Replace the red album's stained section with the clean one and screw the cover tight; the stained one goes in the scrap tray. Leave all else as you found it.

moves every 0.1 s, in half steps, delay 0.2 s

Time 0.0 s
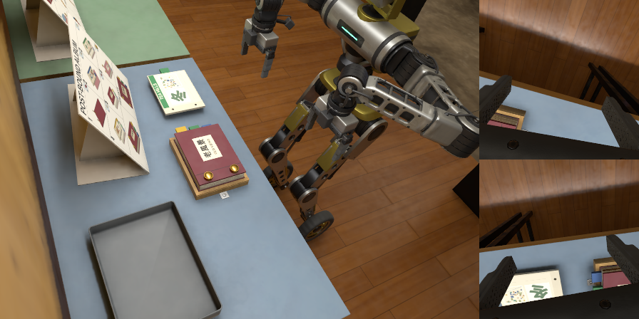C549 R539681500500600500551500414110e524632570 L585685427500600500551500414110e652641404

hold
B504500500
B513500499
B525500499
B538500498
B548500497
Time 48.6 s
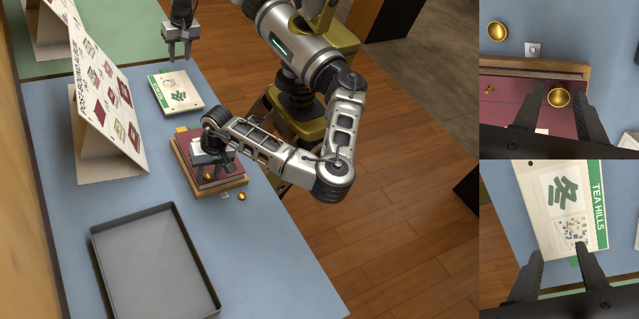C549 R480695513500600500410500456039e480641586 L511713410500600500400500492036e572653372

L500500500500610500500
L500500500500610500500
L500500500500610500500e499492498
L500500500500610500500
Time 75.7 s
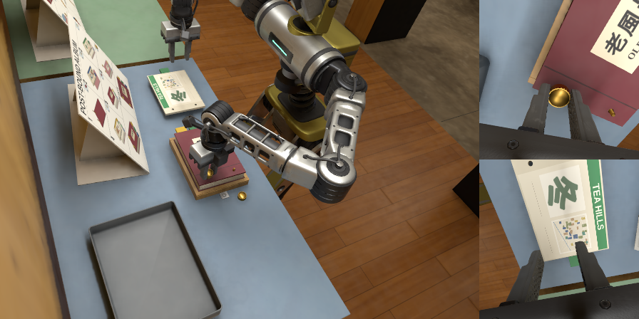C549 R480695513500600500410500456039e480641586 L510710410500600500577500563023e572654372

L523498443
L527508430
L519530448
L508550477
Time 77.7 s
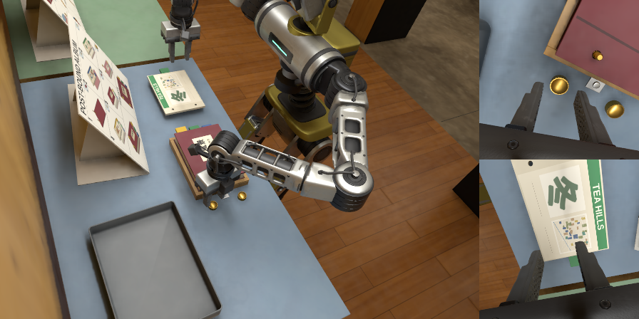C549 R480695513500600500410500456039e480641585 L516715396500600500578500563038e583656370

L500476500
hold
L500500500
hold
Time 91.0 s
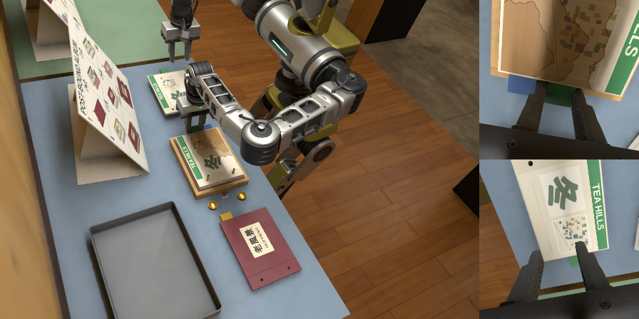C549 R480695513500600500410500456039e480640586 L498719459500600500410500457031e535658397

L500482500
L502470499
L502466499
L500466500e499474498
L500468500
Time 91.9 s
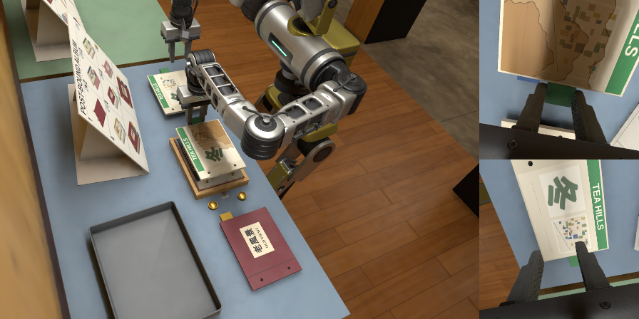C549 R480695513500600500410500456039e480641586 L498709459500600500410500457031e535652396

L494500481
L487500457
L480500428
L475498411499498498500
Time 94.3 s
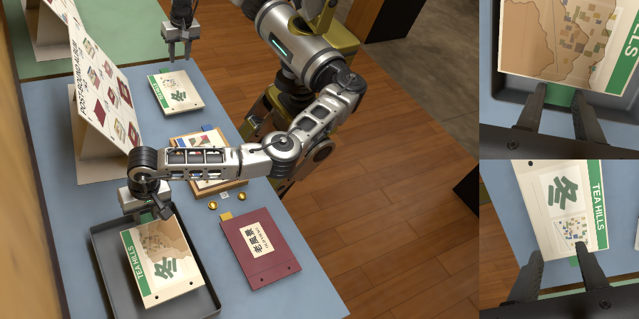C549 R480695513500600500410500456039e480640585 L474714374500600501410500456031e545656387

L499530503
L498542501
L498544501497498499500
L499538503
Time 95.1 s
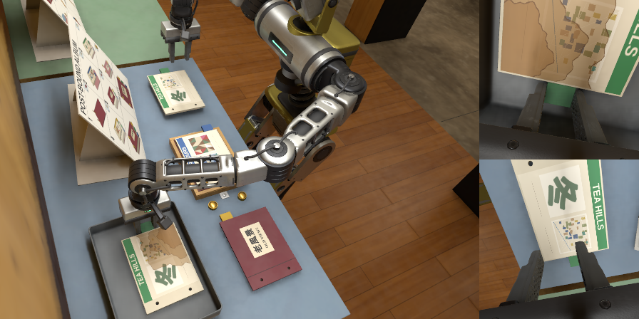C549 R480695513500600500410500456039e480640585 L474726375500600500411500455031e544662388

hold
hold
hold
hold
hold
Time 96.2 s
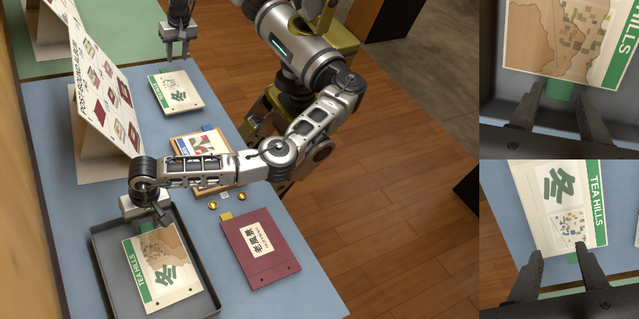C549 R475700520500600500410500456039e485645592 L474717375500600500411500455040e545657387

R468530541 L576452528
R482514521e512508509 L595474534502502499500e592484448
Re504504503 L599484538e595488456
L603492541e591498465
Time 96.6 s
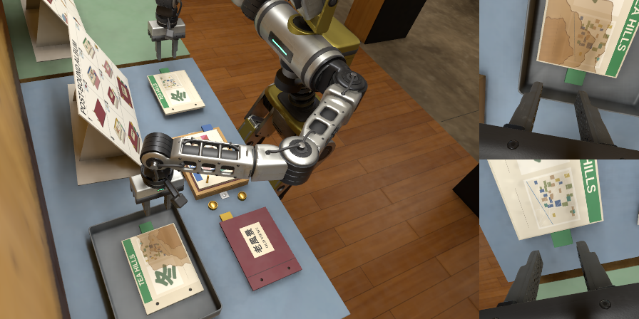C549 R467707530500600500410500457042e491649598 L488705380499600499410499456040e560651377

L605492540e588500473
L602492539e589498479
L597492537e580498487
L577496530e561498493
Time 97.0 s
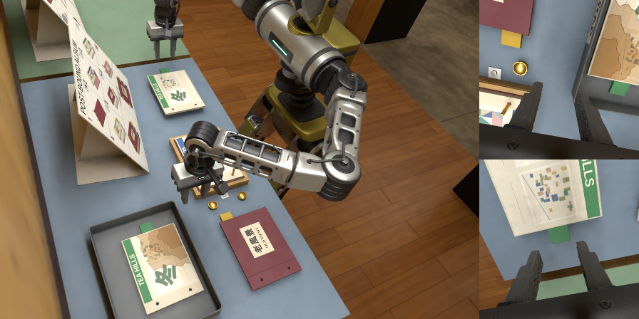C549 R467707530500600500410500457042e491649598 L508703388500600499410499456040e580650370

L553496521
R500502500 L529498511
hold
hold
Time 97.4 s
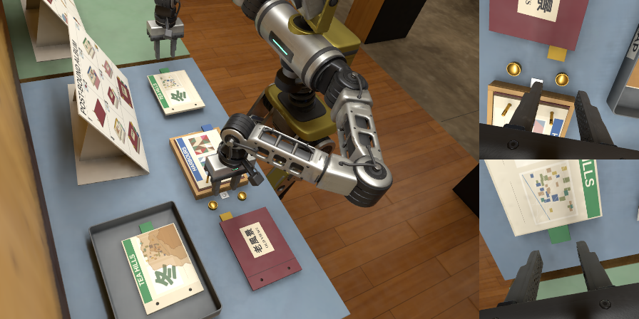C549 R467707530500600500410500457042e491649598 L523702394500600500410500456040e591650369

hold
R500514500 L500502500500502500500
R497528499
R497536499
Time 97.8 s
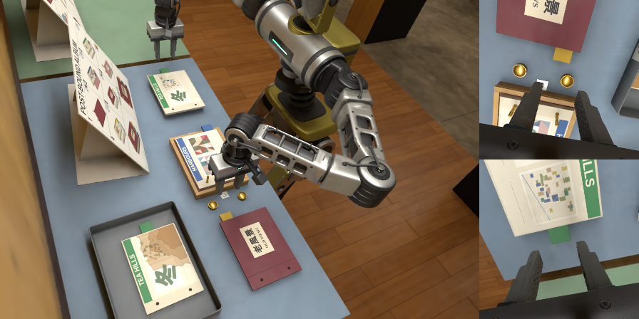C549 R467707530500600500410500457042e491649598 L523702394500600500410500456040e591650369

R500538500500498500500
R500540500
R498538501
R500534500
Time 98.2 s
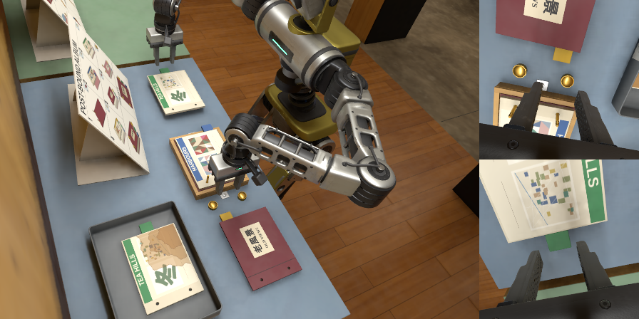C549 R467717530500600500410500456042e490650597 L523702394500600500410500457040e591650369

R500528500
R500516500
R500506500
hold
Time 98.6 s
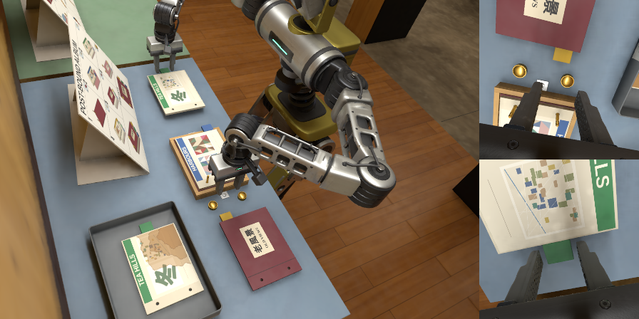C549 R467722530500600500410500456042e489651597 L523702394500600500410500457040e591650369

hold
R500500500500500500460
R500498500500500500460
R500498500500500500468
hold
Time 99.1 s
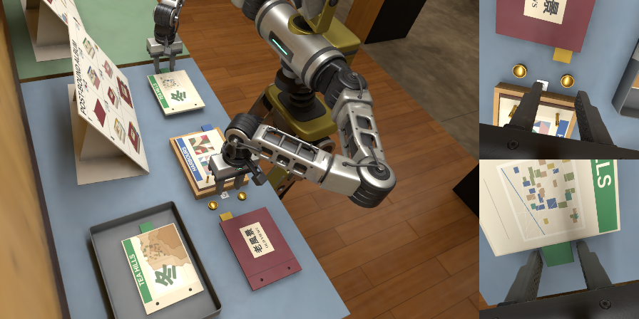C549 R467723530500600500410500456031e489651597 L523702394500600500410500457040e591650369

R499492498
R499478498
R500466500
R500464500
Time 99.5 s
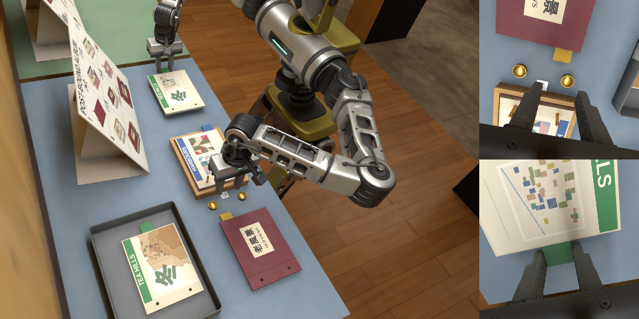C549 R467721530500600500410500456031e489651597 L523702394500600500410500457040e591650369

R502472499
hold
R500498500
hold
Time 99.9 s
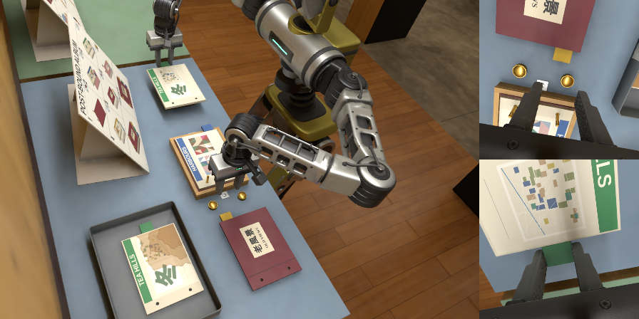C549 R467715530500600500410500456031e490650597 L523702394500600500410500457040e591650369

hold
R502480499
R503462494
R515462469
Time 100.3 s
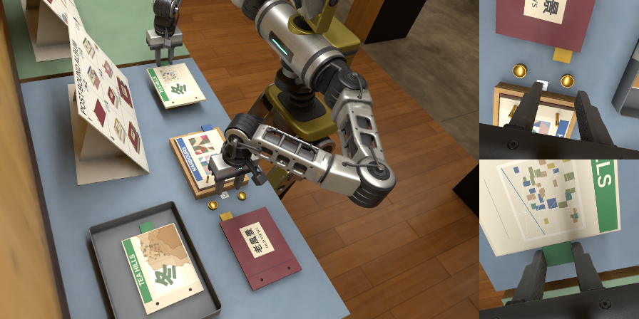C549 R467715530500600500410500456031e490650597 L523702394500600500410500457040e591650369

R526474440
R534486419
R541494410e440474421
R542500407e443468411
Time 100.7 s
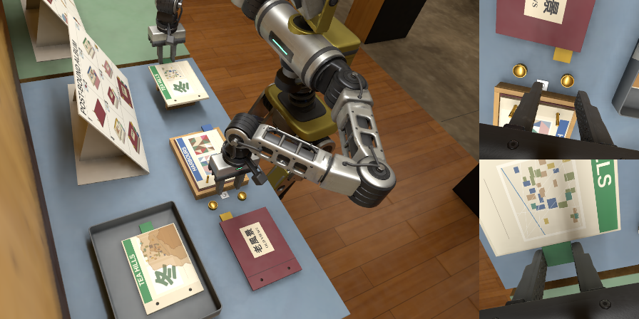C549 R470708521500600500410500457031e482647589 L523702394500600500410500457040e591650369

R541498406e448474403
R541498406e455482399
R542500407e463486394
R541500406e471488392 L500500500
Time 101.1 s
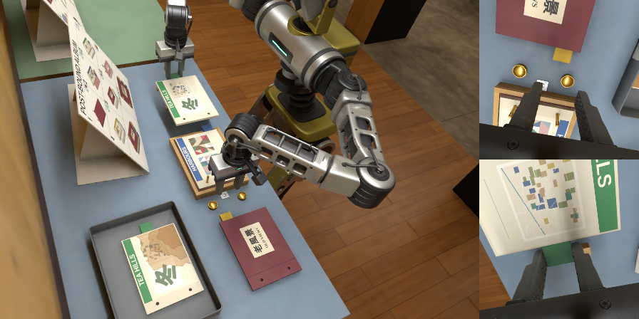C549 R480707500500600501410500457031e470641568 L523702394500600500410500457040e591651369

R541498406497500499500e480492392
R542500407e491492390
R542498407
R539498409
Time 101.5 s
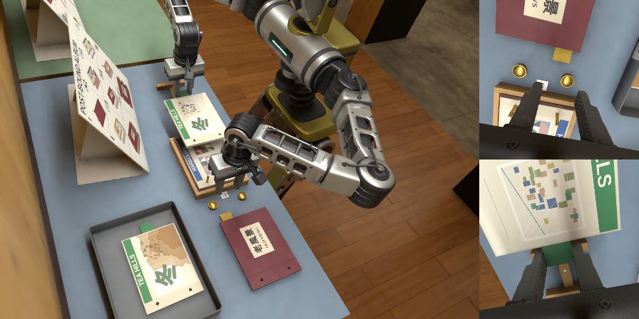C549 R490708478500600501410500457031e465638543 L523702394500600500410500457040e591651369

R534500419
R525508442
R515516469
R507512487
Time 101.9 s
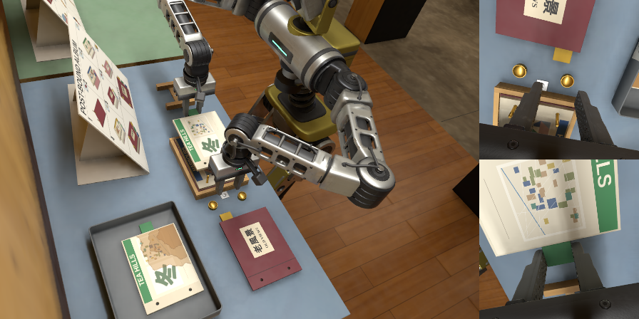C549 R497708462500600501410500457031e467639524 L523702394500600500410500457040e591651369

hold
R499500498
hold
hold
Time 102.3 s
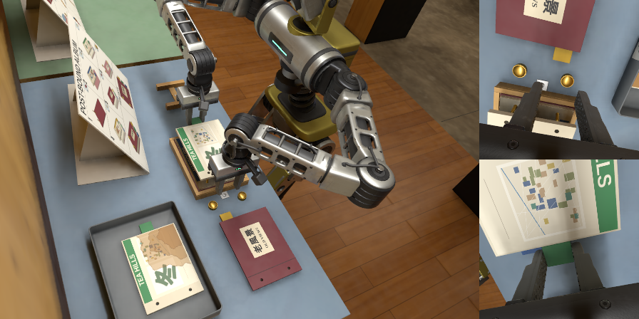C549 R498710459500600500410500457031e467640522 L523702394500600500410500457040e591651369

hold
R501506502
R501512502
R500516500
R500516500
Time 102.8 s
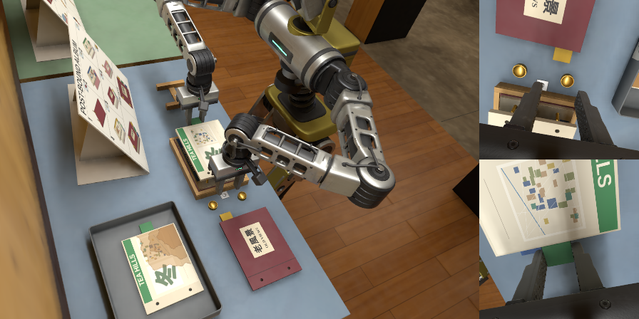C549 R498711459500600500410500457031e467641522 L523702394500600500410500457040e591651369

R500516500
R500512500
R500508500
hold
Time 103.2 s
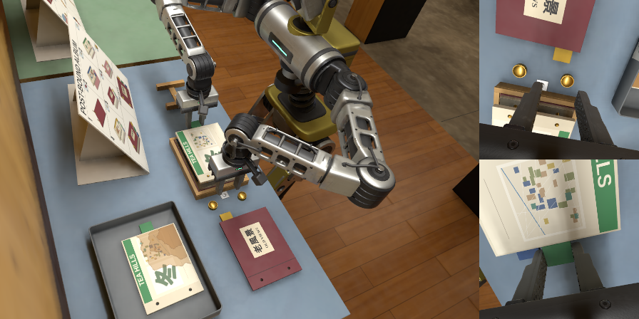C549 R498715459500600500410500457031e467643522 L523702394500600500410500457040e591651369

hold
hold
R500504500
R500512500
R500516500
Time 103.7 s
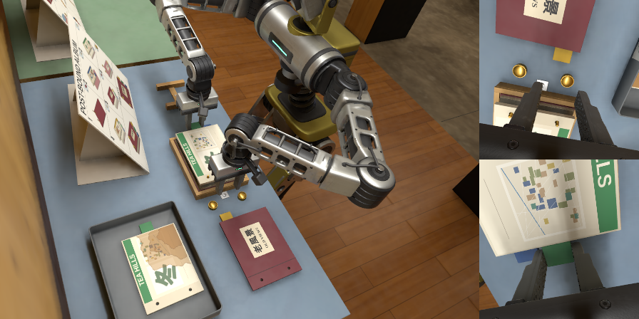C549 R498716459500600500410500457031e467643522 L523702394500600500410500457040e591651369

R500512500
R500506500
R500502500500500500510
R500500500500500500508
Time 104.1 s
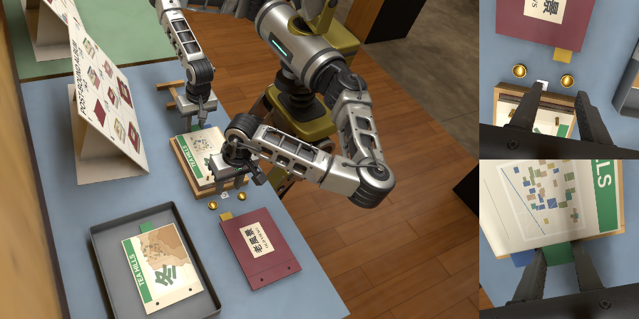C549 R498718459500600500410500457031e467645521 L523702394500600500410500457040e591651369

hold
hold
hold
hold
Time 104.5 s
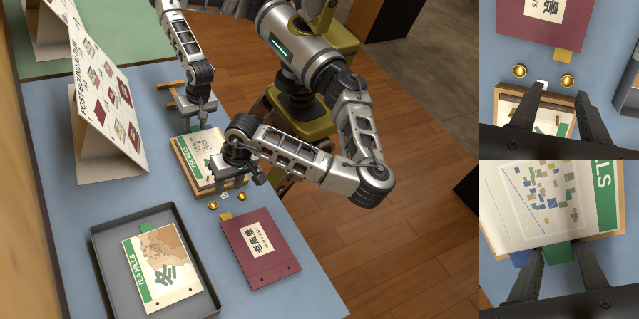C549 R498718459500600500410500457039e467645521 L523702394500600500410500457040e591651369

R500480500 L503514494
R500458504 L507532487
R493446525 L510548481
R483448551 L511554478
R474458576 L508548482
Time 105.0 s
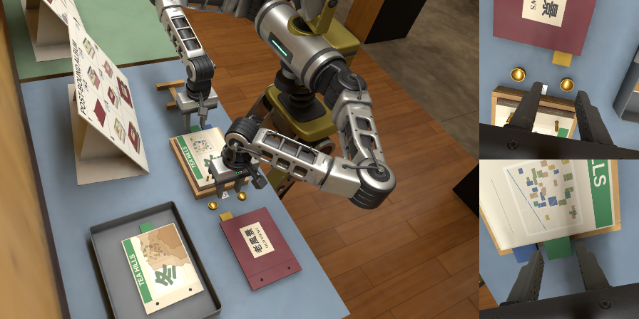C549 R498712460500600500410500457039e467641525 L524707392500600500410500457040e593653369

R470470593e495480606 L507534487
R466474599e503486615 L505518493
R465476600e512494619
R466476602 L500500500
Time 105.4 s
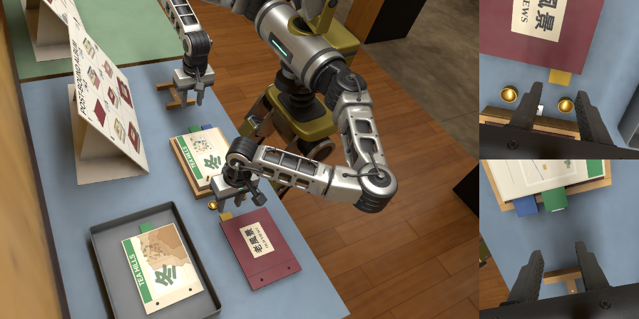C549 R492704477500600499410500457039e466637547 L526716388500600500410500457040e595655369

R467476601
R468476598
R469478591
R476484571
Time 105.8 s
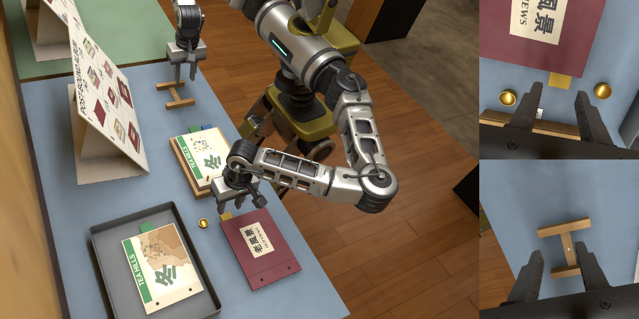C549 R484698502500600499410500457039e473639573 L526716388500600500410500457040e595655370

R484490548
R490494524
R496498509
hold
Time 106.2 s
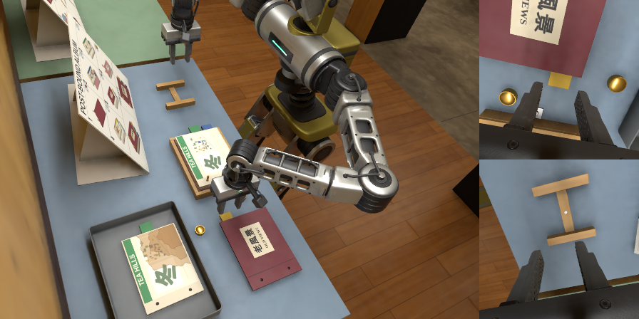C549 R480695513500600500410500457039e480642585 L526716388500600500410500457040e595655369

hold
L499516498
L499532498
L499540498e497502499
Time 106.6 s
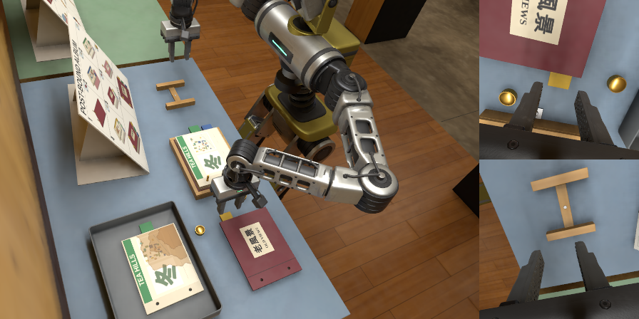C549 R480695513500600500410500457039e480642585 L526717388500600500410500457040e595656369

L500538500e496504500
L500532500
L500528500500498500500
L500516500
